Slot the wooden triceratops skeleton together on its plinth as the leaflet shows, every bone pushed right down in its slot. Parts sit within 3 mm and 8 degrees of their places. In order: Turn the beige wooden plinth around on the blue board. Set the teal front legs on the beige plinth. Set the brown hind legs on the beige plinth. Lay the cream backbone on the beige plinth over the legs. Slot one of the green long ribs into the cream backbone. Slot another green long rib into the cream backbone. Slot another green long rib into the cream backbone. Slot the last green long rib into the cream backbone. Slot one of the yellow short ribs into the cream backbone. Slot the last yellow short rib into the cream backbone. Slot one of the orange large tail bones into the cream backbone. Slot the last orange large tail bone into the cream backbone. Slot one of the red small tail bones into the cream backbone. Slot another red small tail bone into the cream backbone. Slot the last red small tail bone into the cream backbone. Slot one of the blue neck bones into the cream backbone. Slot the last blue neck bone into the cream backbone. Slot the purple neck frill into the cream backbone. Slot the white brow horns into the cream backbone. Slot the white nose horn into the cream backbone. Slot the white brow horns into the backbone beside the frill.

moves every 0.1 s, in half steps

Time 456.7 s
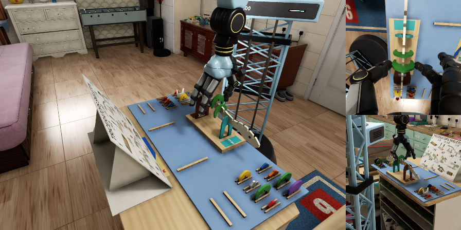C534 R540598426500600500412500453055t500460676i530594677m500538678r470595677e562417445

R499512502
R500512500
R502516501
R500518500
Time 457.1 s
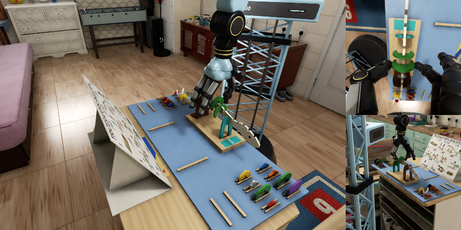C534 R540601426500600499412500452055t500460676i530594677m500538678r470595677e560419445

R500518500
R498516499
R500514500
R499514502
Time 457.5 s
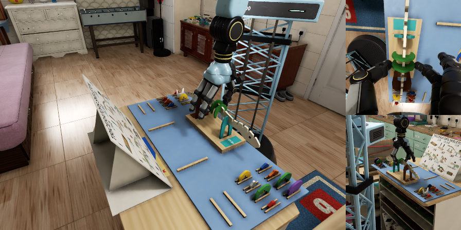C534 R540605426500600499412500452055t500460676i530594677m500538678r470595677e558422443

hold
hold
hold
hold
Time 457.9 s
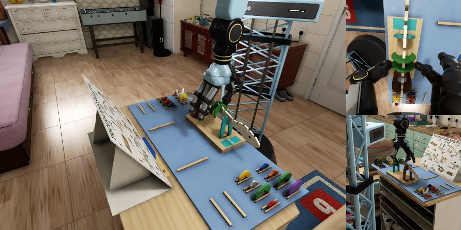C534 R540606426500600499412500452055t500460676i530594677m500538678r470595677e557423443

hold
Rt500504499m500494499
Rt500501500m500499500
Rt500499500m500501500
Rt500499500
Rt500499500m500501500
Rt500499500
Rt500495500i500502499m500505500r500502499
Rt500493500i500516491m500505500r500516491
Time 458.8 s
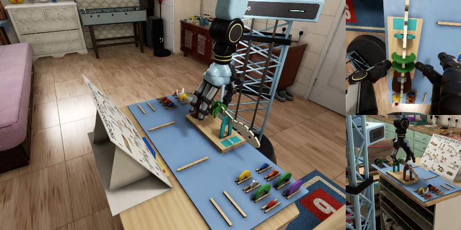C534 R540606426500600499412500452063t500456676i530595676m500542678r470596676e557423443

Rt500495500i500522487r500519489
Rt500498500i500522486r500519488
R501490498i500514490r500515489
R502472497i500509493r500512491
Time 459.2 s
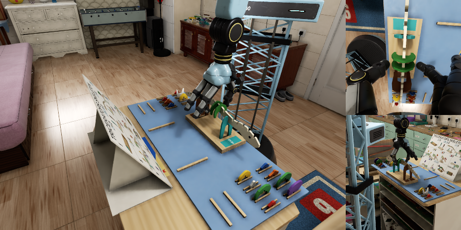C534 R540604426500600499412500452069t500453676i530619661m500545678r470618662e557423443

R505458484i500506495
R510456466498500499500r500504497
R517466437497500498500r500501499
R522480414497498498500i500501499
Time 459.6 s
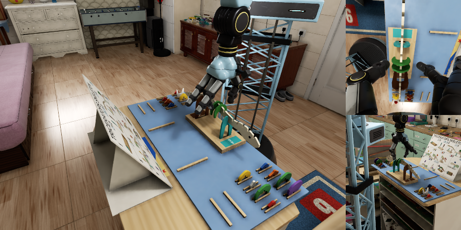C534 R542597417501600497412500453069t500453676i530624658m500545678r470624658e564417444

R528492399497498498500
R529500393r500502498
R532506392497500498500
R531512394
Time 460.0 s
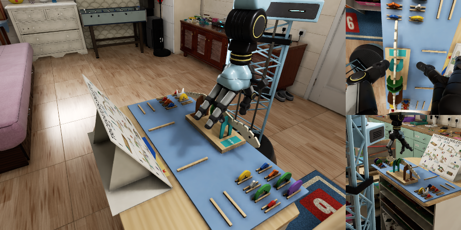C534 R548597396502600496412500452069t500453676i530624657m500545678r470623659e575421437

R529514393497498498500
R529518393496498500500
R528520394494498498500
R529524397
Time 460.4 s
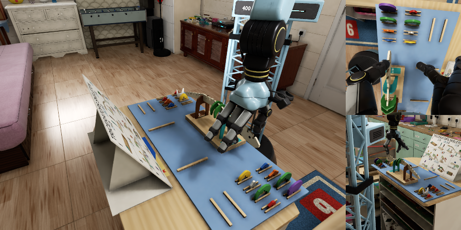C534 R554601374504600494413500451069t500453676i530624657m500545678r470623659e582430428

R528530399495500497500
R528536399
R525542406494500498500
R523550417494498498500
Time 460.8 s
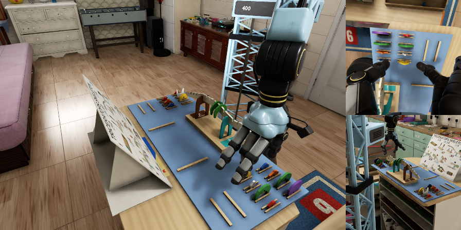C534 R559608354505600492413500451069t500453676i530624657m500545678r470623659e587443420

R518554440
R510554466
R504540486
hold
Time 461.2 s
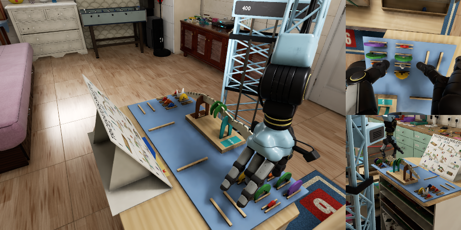C534 R561618348505599491413500450069t500453676i530624657m500545678r470623659e588455415

hold
hold
hold
R500520500
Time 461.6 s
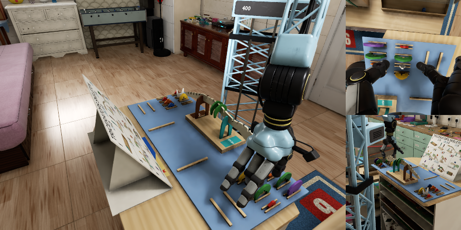C534 R561617348505599491413500450069t500453676i530624657m500545678r470623659e587455416

R499538497498500499500
R502550497
R500546496
R504538498
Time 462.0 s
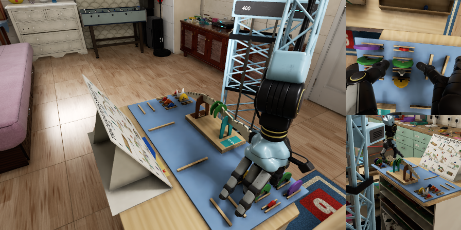C534 R561627347506599490413500450069t500453676i530624657m500545678r470623659e585462414

R503528499
R501514498
hold
hold
Rt500502500m500498500r500502498
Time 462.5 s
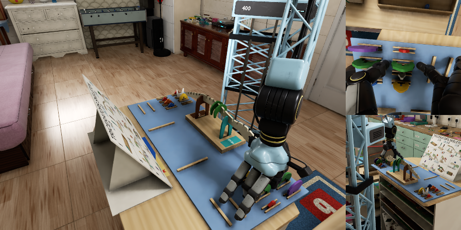C534 R561629347506599490413500450069t500453676i530624657m500545678r470623659e585465413

Rt500505500m500495500
hold
Rt500505500m500495500
Rt500505500m500495500
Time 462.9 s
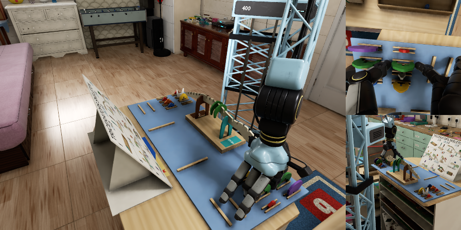C534 R561629347506599490413500450058t500458676i530624657m500539678r470622660e585465413

Rt500505500m500495500
Rt500501500m500499500
Rt500503499i500498502m500494499r500501499
Rt500506499i500493506m500489498r500498502
Rt500508498m500487497r500493505
R500498500i500492506r500492507
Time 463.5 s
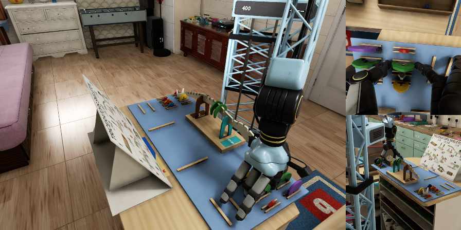C534 R561629347506599490413500450056t500459676i530619662m500538678r470618663e585465413

R500486500t500509498i500492506m500487497r500492506
R499470502i500492506r500495503
R496448509i500492505r500496503e512454510
R495434523i500492505r500495503e510436518
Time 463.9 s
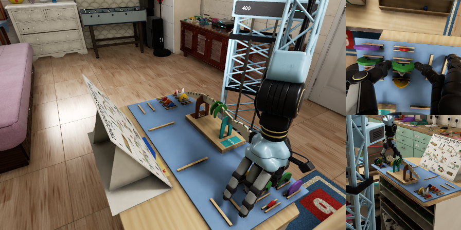C534 R561624347506599490413500450055t500459676i530610668m500538678r470609669e586461414

R487420542t500508499i500492505r500495503
R479416562i500492505r500498501
R473420578i500493504r500497501
R473428585502500501500r500497502
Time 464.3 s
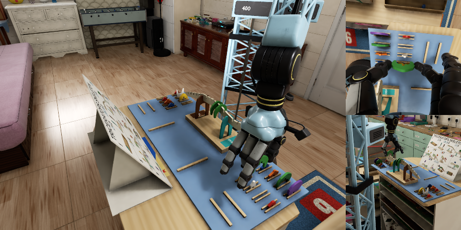C534 R558608358505599489413499450055t500459676i530601674m500537678r470605672e583442421

R472438591r500496502
R470444595i500498501r500496502
R466452600r500498501
R468456601r500498501
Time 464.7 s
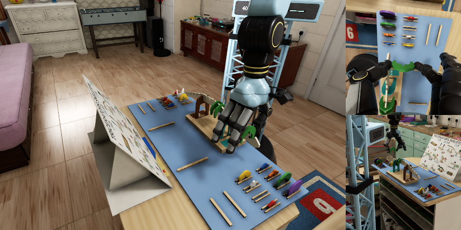C534 R552597377505599489413499450055t500459676i530598675m500537678r470600674e577426432

R470462602
R467466605
R466472607
R465478609
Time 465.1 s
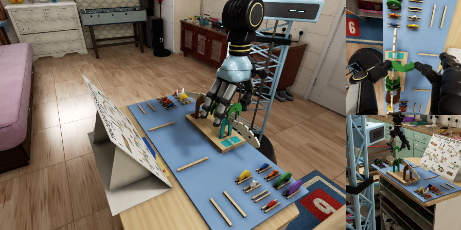C534 R546589398505599489413499450055t500459676i530598675m500537678r470599675e568415445

R465486609i500499500r500498500
R464492608
R465502609i500499500r500498501
R466512607501500498500i500498501r500497501
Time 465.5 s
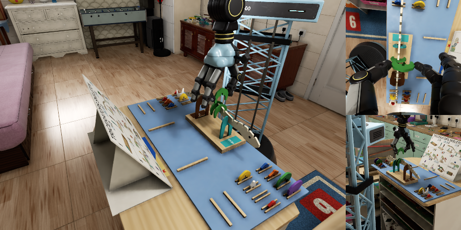C534 R539588420505599490413499450055t500459676i530596676m500537678r470597675e556409457

R471526593
R477538573
R486546543
R494544520
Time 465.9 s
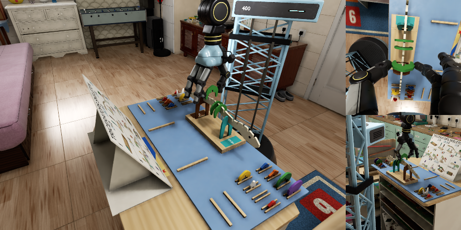C534 R535594435506599490413500450055t500459676i530595677m500537678r470594676e541413465

R500528504
hold
R500500500
hold
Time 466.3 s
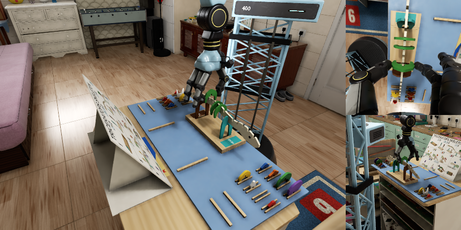C534 R535598436506599490413500450055t500459676i530595677m500537678r470594676e538416464

hold
R499506502
R501510503
R502514501
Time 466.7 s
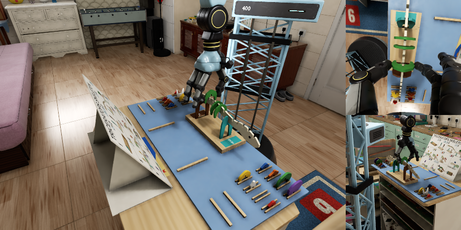C534 R535599436506599490413500450055t500459676i530595677m500537678r470594676e537417464

R500514500
R500516500
R500518500
R500518500
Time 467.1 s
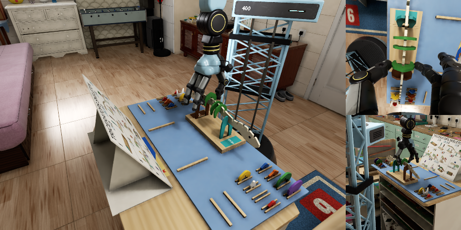C534 R535602436506599490413500450055t500459676i530595677m500537678r470594676e535420463

R500516500
R500514500
R500514500
hold
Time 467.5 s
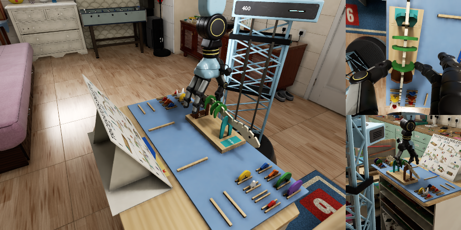C534 R535606436506599490413500450055t500459676i530595677m500537678r470594676e533423462

hold
hold
hold
R500500500t500504499m500494499
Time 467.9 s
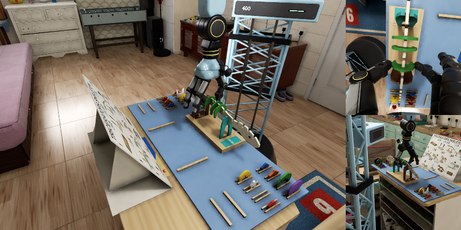C534 R535606436506599490413500450055t500459676i530595677m500537678r470594676e533423462

Rt500501500m500500501
Rt500499500m500501500
hold
Rt500499500m500500499
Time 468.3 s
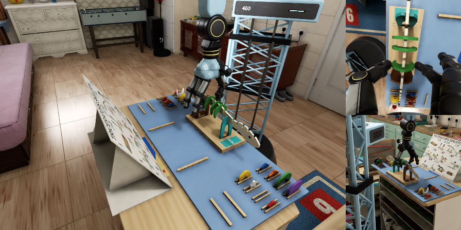C534 R535606436506599490413500450058t500458676i530595677m500539678r470594676e533423462

Rt500498500m500501500
Rt500495500i500502499m500505500r500502499
Rt500493500i500516491m500506500r500515492
Rt500496500i500521488r500517491
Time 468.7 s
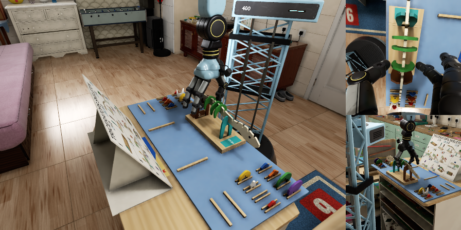C534 R535606436506599490413500450067t500453676i530603672m500544678r470602672e533423462

Rt500499500i500520487r500521488
R501490498i500514489r500517488
R502472497i500510492r500512491
R510458485i500507494
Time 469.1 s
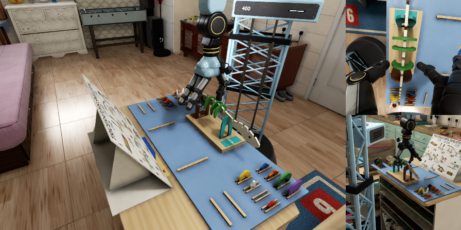C534 R535602435505599490413500450069t500452676i530622659m500545678r470620661e534421463

R523458468502500501500i500504497r500505496
R536468445503500502500r500503497
R547480423505500503500i500501499r500502498
R555488412505500503500r500503497e601498429
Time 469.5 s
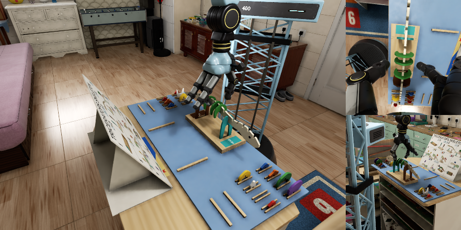C534 R542597423504600492413500450069t500453676i530624658m500545678r470622660e549415455

R559496405e597506432
R559502405503500502500i500503497e596514433
R559506405503500502500
R559508405503500502500
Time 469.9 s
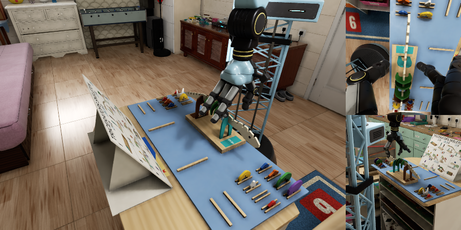C534 R554597404503600494413500450069t500453676i530622659m500545678r470622660e568418442

R559512405503500502500
R559516405
R559518405502498501500
R558520407503500502500
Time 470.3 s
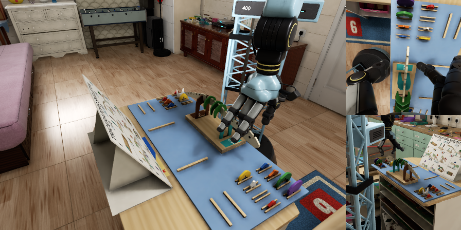C534 R565600385503600497413501450069t500453676i530622659m500545678r470622659e586425431

R555522407502500504500
R558528407
R556534410501500503500
R551540418503500502500
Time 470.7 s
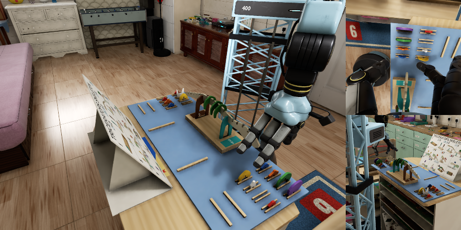C534 R576606367501600499413500451069t500453676i530622659m500545678r470622659e601436422

R544546428503500502500
R532550447
R516550472499500502500
R507540490
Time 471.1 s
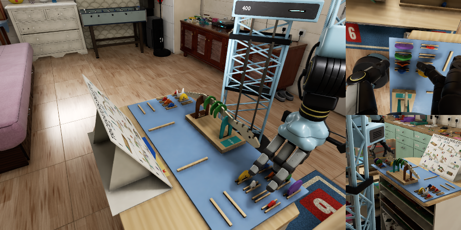C534 R582616357500600501413500451069t500453676i530622659m500545678r470622659e608450416

hold
R498504499
hold
R499500502
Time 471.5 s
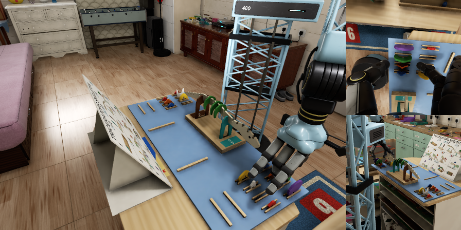C534 R582617357499600500413500451069t500453676i530622659m500545678r470622659e608452415

R502502501
R500516500
R497534501
R497548501
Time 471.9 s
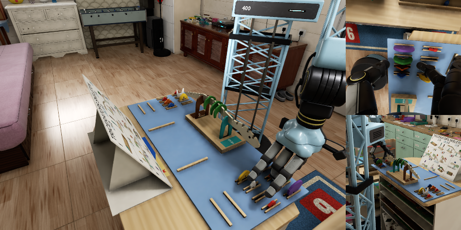C534 R582622357500600500413500451069t500453676i530622659m500545678r470622659e608454414

R500548500
R502538501
R500526500
R500514500
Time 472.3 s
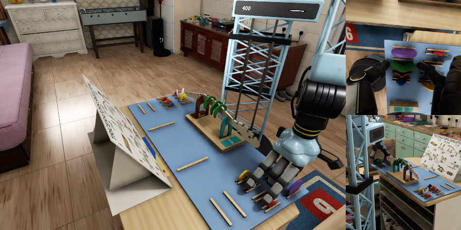C534 R582629357499600500413500450069t500453676i530622659m500545678r470622659e607461412

hold
hold
Rt500501500i500502498m500499500r500503497
Rt500505500m500495500
hold
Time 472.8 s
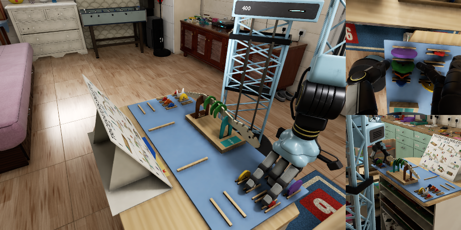C534 R582629357499600500413500450065t500454676i530621660m500543678r470622660e607461412

Rt500505500i500503497m500495500r500503497
Rt500505500m500495500
Rt500505500m500495500
Rt500501500m500500501
Rt500502499i500503497m500496499r500503497
Rt500505499i500500499m500491498r500500499
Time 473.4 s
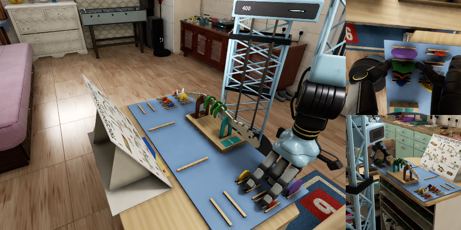C534 R582629357499600500413500451058t500459676i530621661m500540678r470621661e607461412

Rt500508498i500496503m500487497r500496503
R500498500i500494505r500494505
R500488500t500508499i500494504m500488498r500494504
R499474502i500496503r500496503
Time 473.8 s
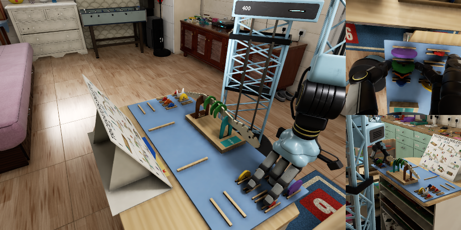C534 R582629357499600500413500451055t500459675i530612667m500538678r470612667e607461412

R496456507i500497502r500497502
R490440515t500508499i500495503r500495503
R479424529i500497502r500497502
R471416545i500497502r500497502
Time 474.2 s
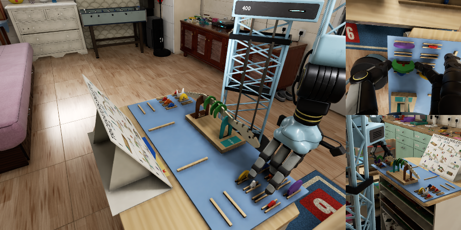C534 R580618360499600500413499450055t500459676i530607671m500538678r470607671e606450416

R462418559i500497502r500497502
R456426567i500498501r500498501
R452436574
R452442578
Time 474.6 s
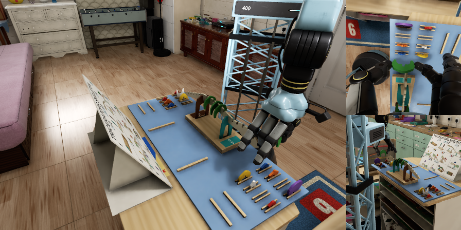C534 R572602373499600499413499451055t500460676i530605672m500538678r470605672e600433424

R449448582i500498501r500498501
R448452583503498499500
R446460587
R446464587i500497501r500497501
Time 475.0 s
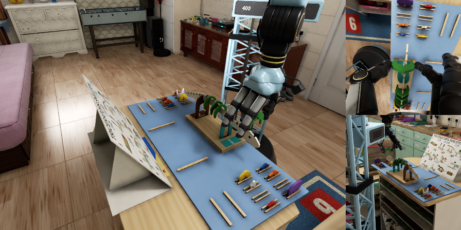C534 R562593390500600500414499450055t500460676i530603673m500538678r470603673e591420433

R446472591
R444476590i500497501r500497501
R443484592i500496502r500496502
R441490591i500495502r500495502
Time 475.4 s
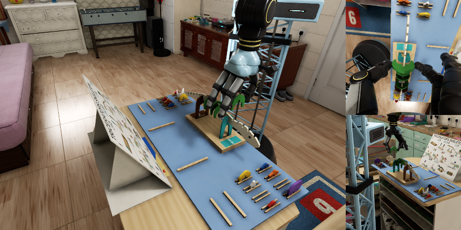C534 R551588408500600500414500450055t500460676i530599674m500538678r470599674e580412443

R442502593
R444510590
R452524578
R462536561
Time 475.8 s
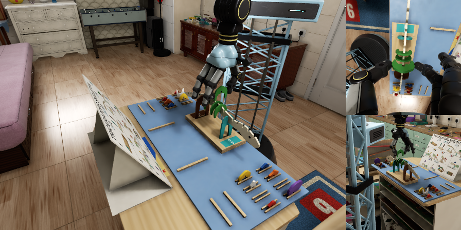C534 R540590426500600500414500450055t500460676i530595676m500538678r470595676e566410450

R479544536
R489544517
R500530504
R500512500
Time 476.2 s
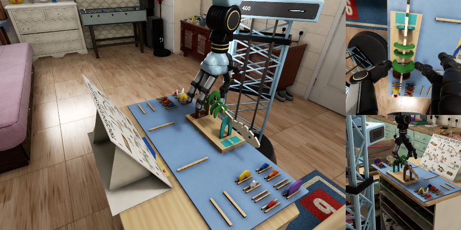C534 R537598431500600501414500450055t500460676i530595676m500538678r470595676e558416449

hold
hold
hold
R500504500500502500500
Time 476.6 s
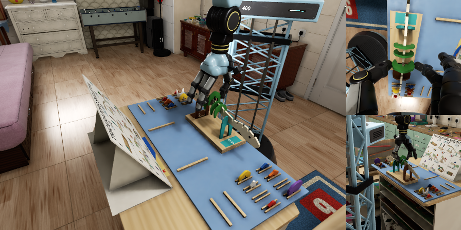C534 R537598431500600501413500450055t500460676i530595676m500538678r470595676e558416449

R502508501
R502512501500502500500
R500514500
R500516500
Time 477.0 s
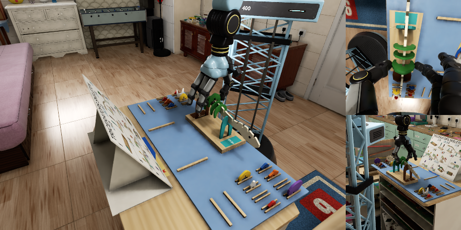C534 R538600431500600501413500451055t500460676i530595676m500538678r470595676e557418448

R500518500
R500518500
R500518500
R500514500
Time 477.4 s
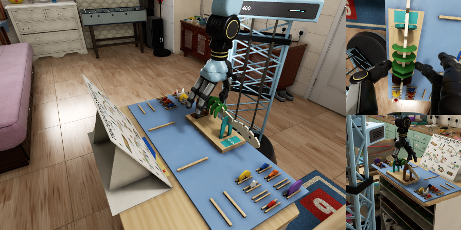C534 R538604431500600501413500451055t500460676i530595676m500538678r470595676e555421446

R500512500
R500508500
hold
hold
hold
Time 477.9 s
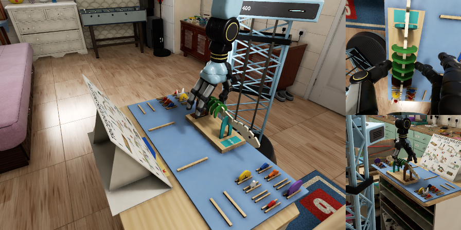C534 R537605431500600501413500451055t500460676i530595676m500538678r470595676e554423445

Rt500504499m500494499
Rt500499500m500499500
Rm500501500
Rt500499500
Rt500499500m500501500
Rt500499500m500501500
Rt500495500i500502499m500505500r500502499
